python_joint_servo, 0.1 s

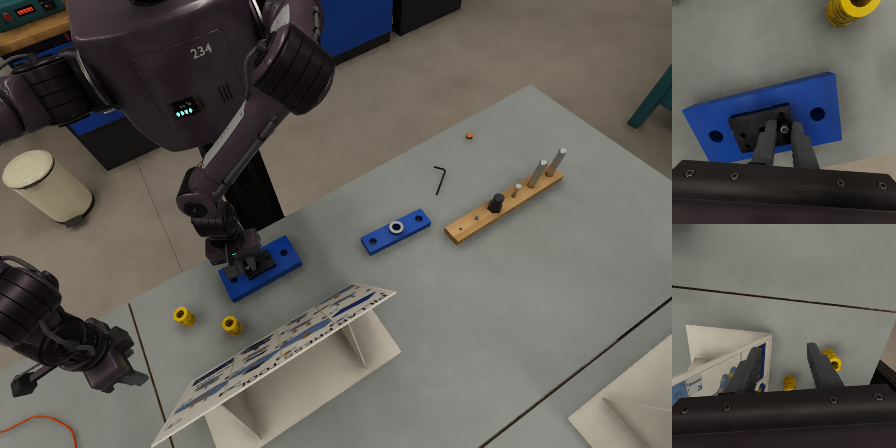R joints 117 55 -129 102 -71 12 26, 479 -314 167, 0 0 -100, -95 -30 0, 52. L joints 108 -15 -129 103 -45 7 -168, 316 -74 53, 0 0 -100, -24 -97 -1, 17. Torso joints 821. Base. Camera 792 17 856, -51 16 -85, 42 90 -9
right.servo_j([2.049, 0.952, -2.247, 1.775, -1.243, 0.207, 0.462])
right.gripper.move(0.052)
left.servo_j([1.876, -0.261, -2.243, 1.804, -0.787, 0.125, -2.937])
left.gripper.move(0.017)
torso.move(0.821)
base.move(0.000, 0.000, 0.000)

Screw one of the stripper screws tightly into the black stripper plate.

left.servo_j([1.859, -0.249, -2.231, 1.801, -0.810, 0.117, -2.849])
